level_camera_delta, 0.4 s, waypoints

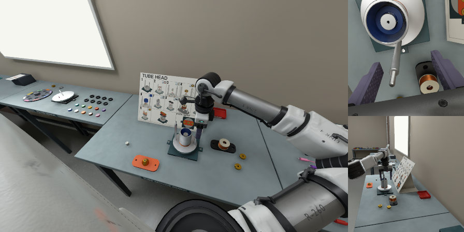R 114 405 350, 1 100 0, 25 0 97, 72. Base. Camera 544, 0 68 74, 100 0 0

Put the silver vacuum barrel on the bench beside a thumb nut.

R444507501500500501500
